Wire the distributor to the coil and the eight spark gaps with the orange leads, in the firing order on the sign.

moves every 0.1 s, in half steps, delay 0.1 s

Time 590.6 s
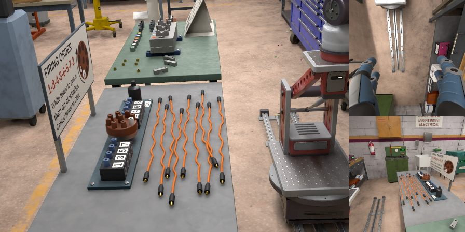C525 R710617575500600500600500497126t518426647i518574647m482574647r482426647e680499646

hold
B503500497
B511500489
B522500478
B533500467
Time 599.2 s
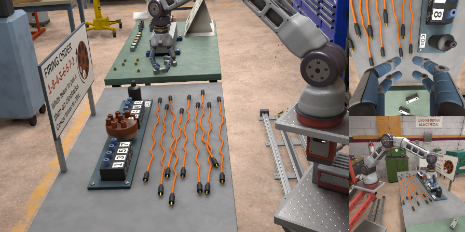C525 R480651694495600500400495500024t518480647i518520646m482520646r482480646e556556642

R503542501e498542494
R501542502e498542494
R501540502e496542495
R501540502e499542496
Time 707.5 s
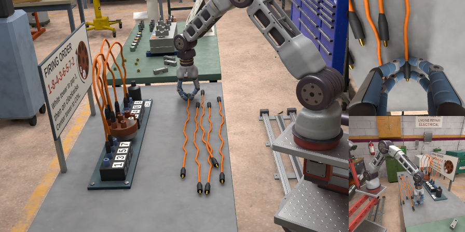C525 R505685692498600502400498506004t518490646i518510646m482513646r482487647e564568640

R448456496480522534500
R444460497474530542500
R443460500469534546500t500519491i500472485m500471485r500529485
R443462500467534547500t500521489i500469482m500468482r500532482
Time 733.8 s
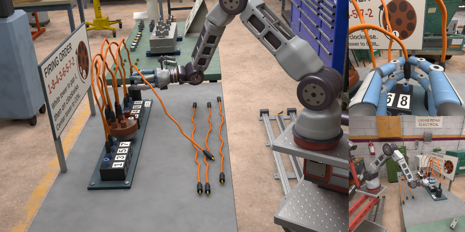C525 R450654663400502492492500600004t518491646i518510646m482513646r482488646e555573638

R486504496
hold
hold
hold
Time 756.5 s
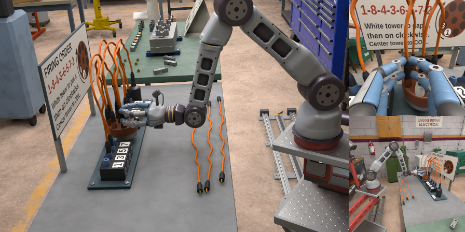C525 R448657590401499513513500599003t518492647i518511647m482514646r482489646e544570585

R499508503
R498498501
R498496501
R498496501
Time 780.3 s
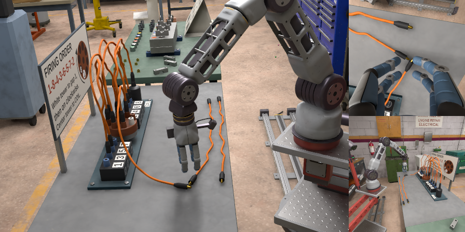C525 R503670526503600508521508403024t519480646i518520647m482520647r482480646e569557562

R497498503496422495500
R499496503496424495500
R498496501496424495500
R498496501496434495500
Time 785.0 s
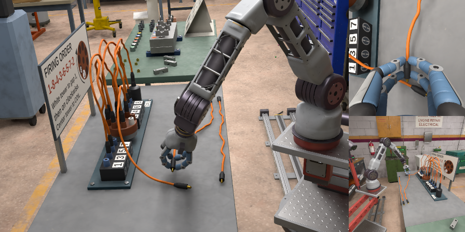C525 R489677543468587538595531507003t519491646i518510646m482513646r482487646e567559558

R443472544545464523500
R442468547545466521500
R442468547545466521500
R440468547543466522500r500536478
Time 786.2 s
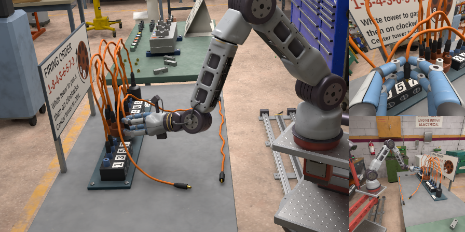C525 R453655570408515536538513591003t519491646i518510646m482513646r482487646e555564565

R460496513521470514500
R462504506511484509500
R466512505504494505500
R479506501
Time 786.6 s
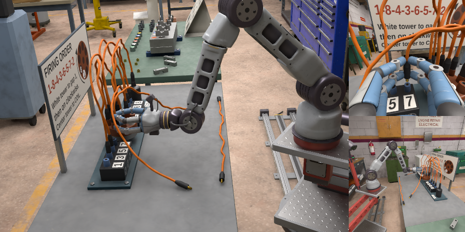C525 R445654573402502518518500598003t519491646i518510646m482513646r482487646e548569573

hold
hold
hold
hold
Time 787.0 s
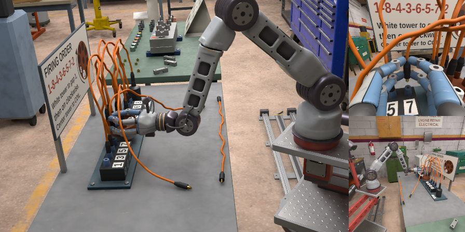C525 R442655573402501518518500598003t519491646i518510646m482513646r482487646e546570573

hold
hold
hold
hold
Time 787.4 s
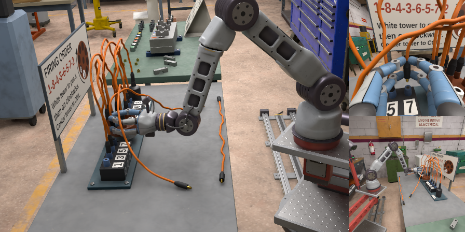C525 R442654573402501518518500598003t519491646i518510646m482513646r482487646e546570573

hold
R514500497
R532502494
R551506489
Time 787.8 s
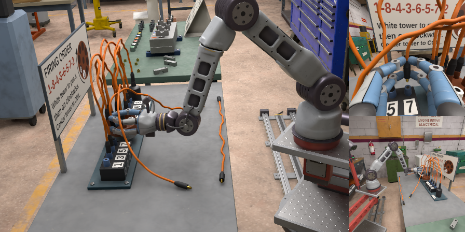C525 R443655573402501518518500598003t519491646i518510646m482513646r482487646e546570573

R563510487
R573508486
R579504484
R577502485
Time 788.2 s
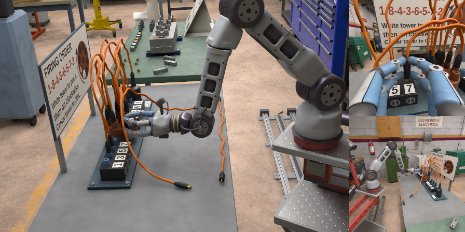C525 R456656571402501517517500598003t519491646i518510646m482513646r482487646e550568570

R571502487
R556500490
R539498491
R520500498
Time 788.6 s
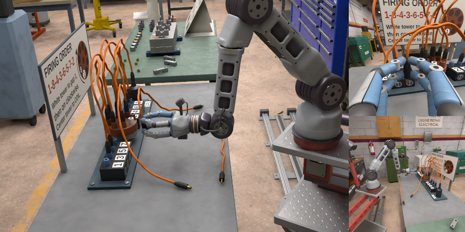C525 R470656568402501517517500598003t519491646i518510646m482513646r482487646e555565566

hold
hold
hold
hold
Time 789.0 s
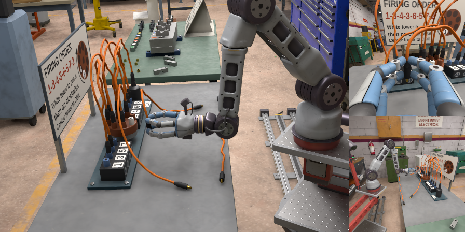C525 R473656568402501518518500598003t519491646i518510646m482513646r482487646e555564565

R511492494
R521486487500498500500
R522498472497506492500
R518520458492516484500
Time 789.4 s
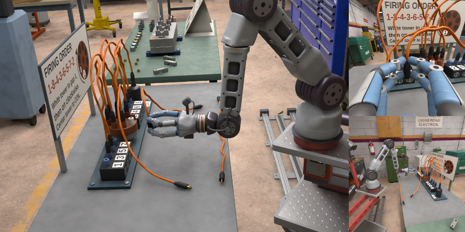C525 R475655566401501517517500599003t519491646i518510646m482513646r482487646e558563565

R520532447484528476500
R523532448473538471500
R527530447465542470500
R529528446461540471500
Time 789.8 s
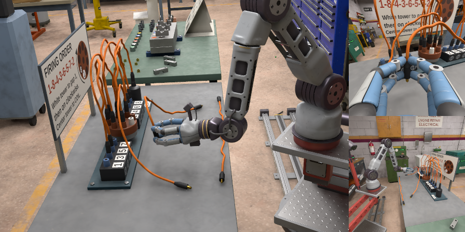C525 R480661557408519533535507593003t519491646i518510646m482513646r482487646e565561555

R533526447457538472500
R533524447453538471500
R537524446453536471500
R539524445453534471500
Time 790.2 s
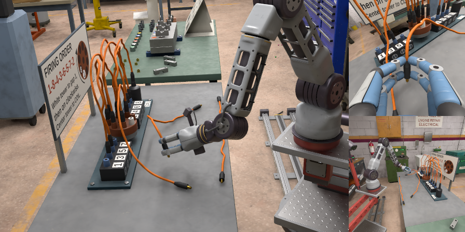C525 R487667547426549546562523575003t519491646i518510646m482513646r482487646e573558552

R541524444453534473500
R541522446453534473500
R545522445453534471500
R545520445452534470500
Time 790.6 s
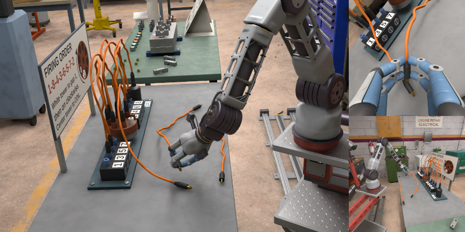C525 R496673535448576540582530549003t519491646i518510646m482513646r482487646e576557553

R543520446454534469500
R544518449456534468500
R546520449456532468500
R546522449458532470500
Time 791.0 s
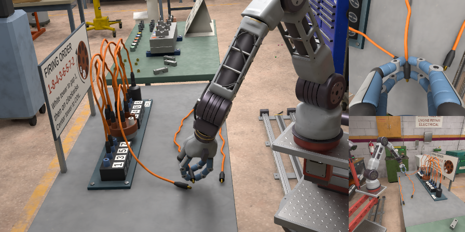C525 R506678523474594521596522518003t519491646i518510646m482513646r482487646e575556555

R545526451468524473500
R540530455477516476500
R530534469490506482500
R516534484499500490500
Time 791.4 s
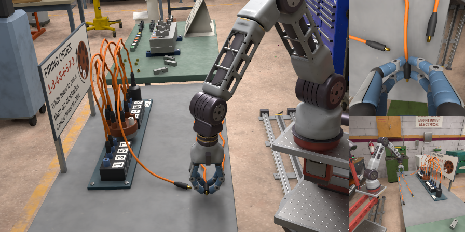C525 R516683511495600500600505498003t519491646i518510646m482513646r482487646e573557555

R508522493
hold
R501500502
hold
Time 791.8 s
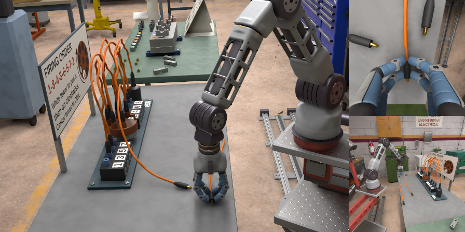C525 R518687509499600500600501499003t519491646i518510646m482513646r482487646e571559552

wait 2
Rt500521488i500469481m500467481r500532481
R500502500t500509494i500484491m500481491r500518491
R500500500t500494500i500503499m500500499r500500499
R500496500t500489500i500510500m500507500r500493500
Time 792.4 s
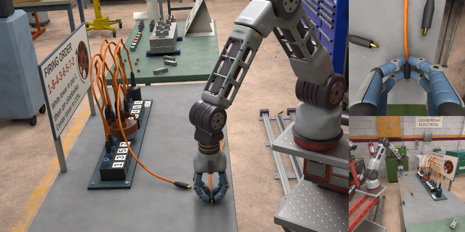C525 R518687509499600500600501498003t519491646i518510646m482513646r482487646e571559552

R498482501499500503500t500489501i500512501m500508500r500493500
R492472503497504503500m500507500r500493500
R487470506495522504500t500498501i500504501m500503501r500497501
R482478508497542503500
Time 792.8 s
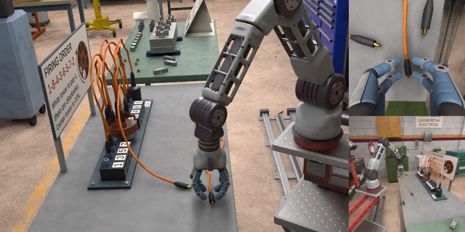C525 R517684509498600499600502498024t519480646i518520646m482520646r482480646e572558554

R480486509498560501500t500501500i500499500m500499500r500501500
R480494509499574498500i500499500
R484498508499580498500
R485498507500580500500
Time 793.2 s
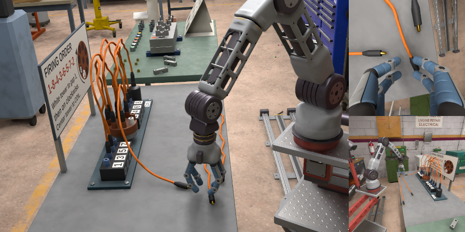C525 R513681511497600498591502459024t519480647i518520647m482521647r482480647e572557556

R487498506500580500500
R490498508499580498500
R490498508499580498500
R490498508499580498500
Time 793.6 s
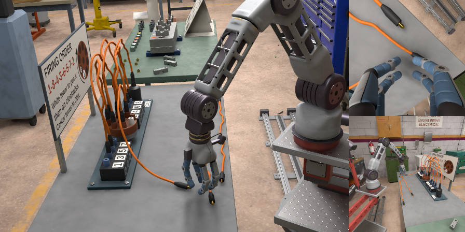C525 R511681513497600499554501416024t519480647i518520647m482520647r482480646e571558556

R490498508500580500500
R490498508502580499500
R490498508502580499500
R490498509500580500500
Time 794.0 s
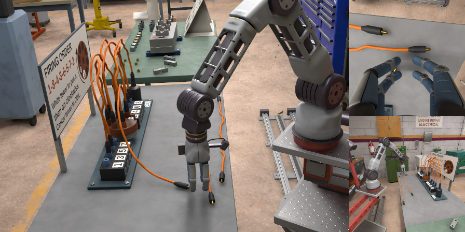C525 R509680514498600501500501400024t519480647i518520647m482520647r482480646e569558556

R492496509501580502500
R494496508501580502500
R494496506501580502500
R492494509499580503500
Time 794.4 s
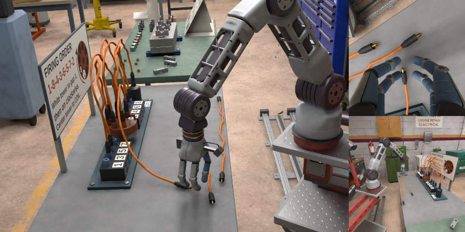C525 R507679516498600502445501416024t519480647i518520647m482520647r482480646e569558557

R492494509499580503500
R494492508501580502500
R494492508501580502500
R494492508499580504500
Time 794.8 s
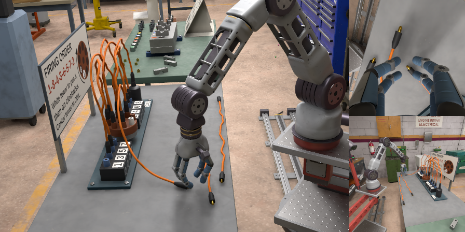C525 R505678518498600503409500460024t519480647i518520647m482520647r482480646e568558558

R496492508499580504500
R498490507499580504500
R496488508499580504500
R496488508497580505500
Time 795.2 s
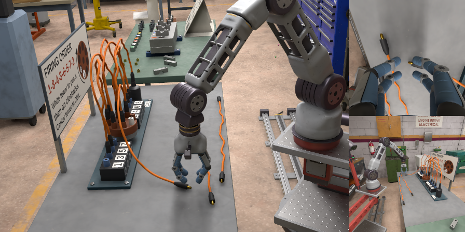C525 R505676519497600503401497516024t519480647i518520647m482520647r482480646e569557559

R496488506497580505500
R497488505497580503500
R497488505497580503500
R497486505497580505500
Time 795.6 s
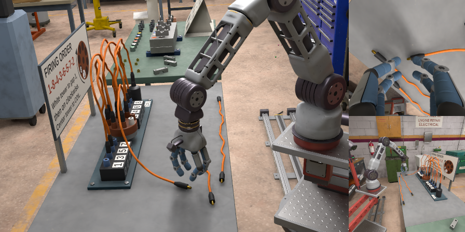C525 R504674521496600503426495567024t519480647i518520647m482520647r482480646e570556560

R497486505497580505500
R497486505496580506500
R497486505496580506500
R497484503496578506500
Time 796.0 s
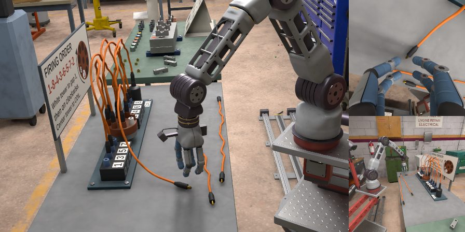C525 R503671522495600503474496597024t519480647i518520647m482520647r482480646e572555562

R497486503496568506500
R497486503496556506500
R496492501497538503500
R496498501498524501500
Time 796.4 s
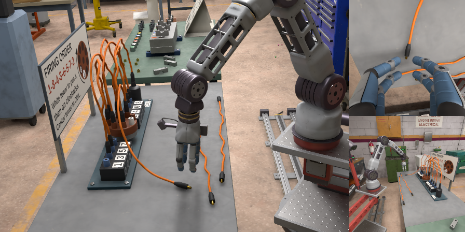C525 R503668522492600503523499597024t519480647i518520647m482520647r482480646e574554563

R498502501500512500500
hold
hold
hold
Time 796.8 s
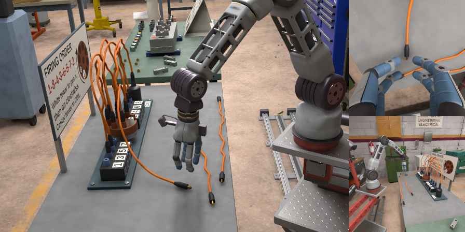C525 R502668523492600503534500594024t519480647i518520647m482520647r482480646e574554563

R492518503501502502500
R485536505502504506500
R478554509503506508500
R476558510503506509500
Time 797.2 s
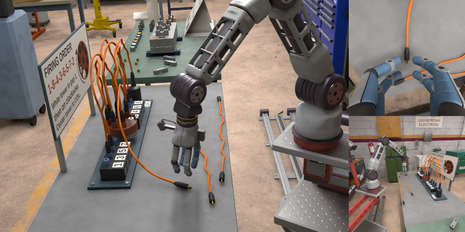C525 R500672523490599504536500593024t519480647i518520647m482520647r482480646e572555562

R478560509
R485552505501502504500
R491538503
R496526501
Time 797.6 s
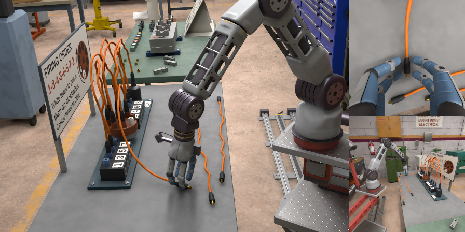C525 R496684525486599506538500592024t519480647i518520647m482520647r482480646e565560559

R499516503
R498512501
hold
hold
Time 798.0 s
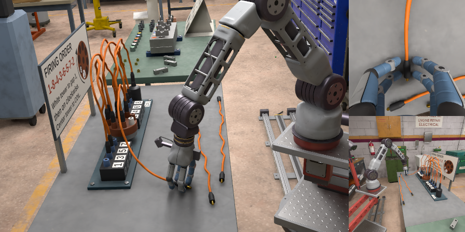C525 R495687525486599505538500592024t519480647i518520647m482520646r482480646e563561558

R500500500
hold
Rt500502500i500498500m500499500r500501500
Rt500505500i500495500m500495500r500504500
Ri500495500
Rt500505500i500495500r500504500
Rt500505500i500495500m500495500r500504500
Rt500505500i500495500m500495500r500504500
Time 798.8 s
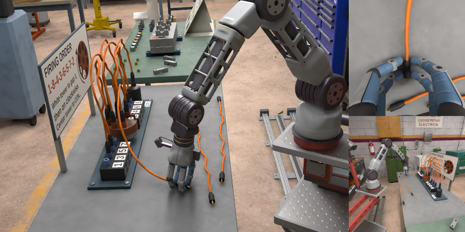C525 R495687525486599505538500592014t519485646i518515647m482516646r482484646e563562558

Rt500505500i500495500m500498500r500502500
Rt500505500i500494500m500501500r500499500
Rt500508496i500486494m500486494r500514494
Rt500519490i500472485m500471486r500528486
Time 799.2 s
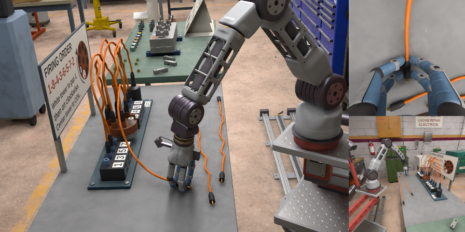C525 R495687525486599505538500592007t519489647i518512648m482515647r482484647e563561558

R500498500t500526484i500462475m500462477r500538478
R499486504499502503500i500464476m500463478
R495470510496502508500
R482460527492496513500
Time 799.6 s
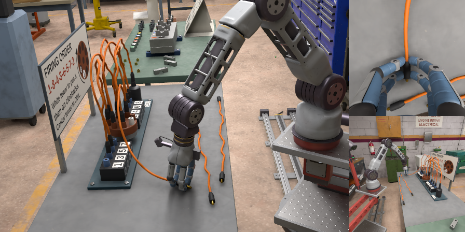C525 R495686525486599505539501592004t519491646i518510647m482513646r482487646e564561558

R468458544485488520500
R456460559481478532500
R451464567480470542500
R446466573487470551500
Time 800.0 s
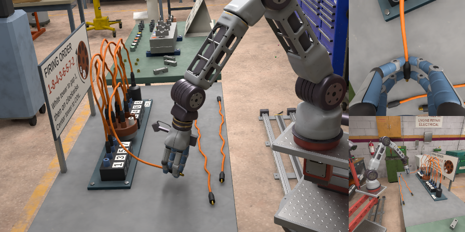C525 R489678533471596494530515594004t519491646i518510647m482513646r482487646e569555568

R445468571494476552500
R453472556501486546500
R462478544505492534500
R467482540508498529500
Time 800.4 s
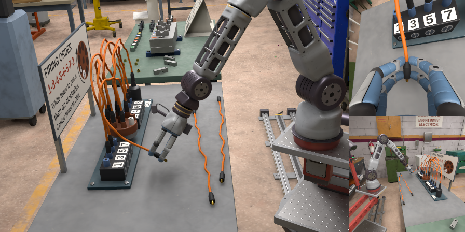C525 R477671546443580481506527596004t519491646i518510647m482513646r482487646e573551577

R468484538506498530500
R462480544508500537500
R449472555513502546500
R442468561518508555500
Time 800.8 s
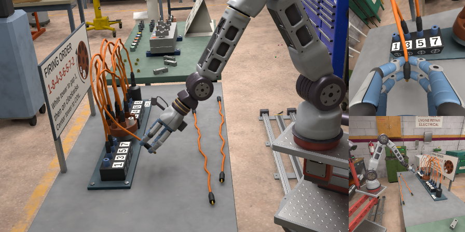C525 R469667554427566483498523597004t519491646i518510647m482513646r482487646e571551579

R440466562521514556500
R444468554521520558500
R446470547521522558500
R448478534520522553500
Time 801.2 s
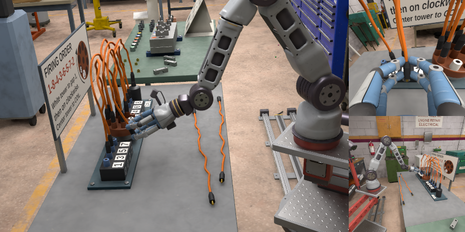C525 R457659567406534498501509600004t519491646i518510647m482513646r482487646e562556579

R449484523516520543500
R451494512509514528500
R458504506503506516500
R472506503
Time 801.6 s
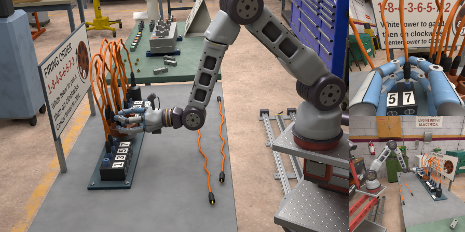C525 R446655573401504513513500599004t519491646i518510647m482513646r482487646e549567575

hold
hold
hold
hold
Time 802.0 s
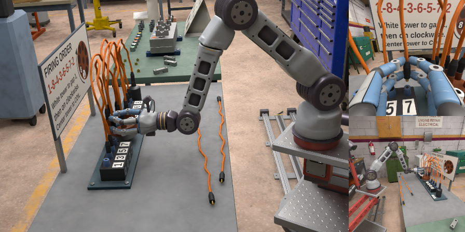C525 R442655573401501513513500599004t519491646i518510647m482513646r482487646e546570575

R496512499502500499500
R491522499
R489528499503500501500
R494524500503500501500
R496524501
